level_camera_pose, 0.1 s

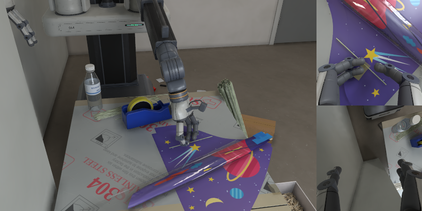R -447 303 830, 0 100 0, 100 0 -6, 126, tips 0 -75 146, 12 74 147, -12 74 147. L 100 615 731, 24 93 -29, -45 -16 -88, 19, tips 0 19 130, 12 -17 131, -12 -19 133. Camera 626, 0 54 84, 100 0 0
R388576458500600500600500494126t500500500i500500500m500500500 L525654433524593471455484412019t500500500i500500500m500500500

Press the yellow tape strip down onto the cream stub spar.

L524650433524593471455484412019t500500499i500500499
